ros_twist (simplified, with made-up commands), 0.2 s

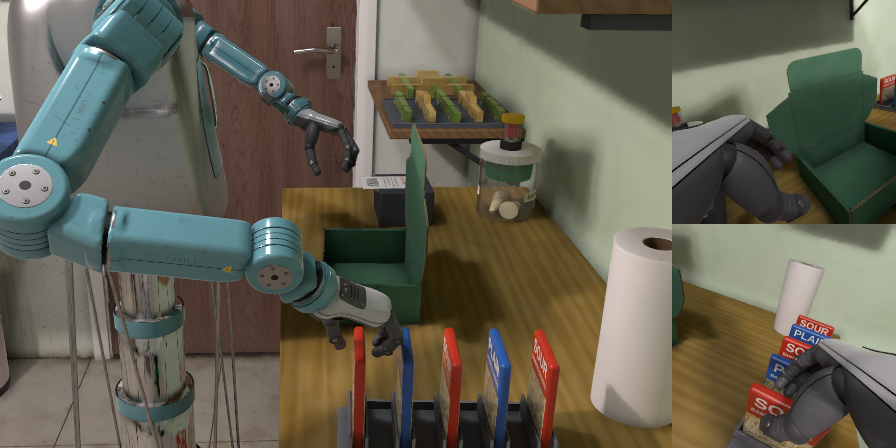R 291 -432 145, 9 43 -90, 98 -21 0, 34, tips 16 21 124, 21 70 126, 4 70 125. L 378 221 182, 0 -57 -82, -93 30 -21, 44, tips 15 -17 125, 21 -76 125, 4 -76 125. Base. Camera 62 -1384 702, 19 91 -37, 98 -20 1

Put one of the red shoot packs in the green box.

right_twist: {linear: {x: -0.001, y: 0.001, z: -0.024}, angular: {x: 0.00, y: 0.00, z: 0.00}}
right_gripper: {position: 0.026}
right_thumb: {thumb_x: -0.004, thumb_y: 0.015, thumb_z: 0.000}
right_index: {index_x: 0.000, index_y: -0.022, index_z: 0.000}
right_middle: {middle_x: 0.000, middle_y: -0.017, middle_z: 0.000}
left_twist: {linear: {x: 0.000, y: 0.000, z: 0.000}, angular: {x: 0.00, y: 0.00, z: 0.00}}
left_gripper: {position: 0.044}
left_thumb: {thumb_x: 0.000, thumb_y: 0.000, thumb_z: 0.000}
left_index: {index_x: 0.000, index_y: 0.000, index_z: 0.000}
left_middle: {middle_x: 0.000, middle_y: 0.000, middle_z: 0.000}
cmd_vel: {linear: {x: 0.000, y: 0.000}, angular: {z: 0.00}}
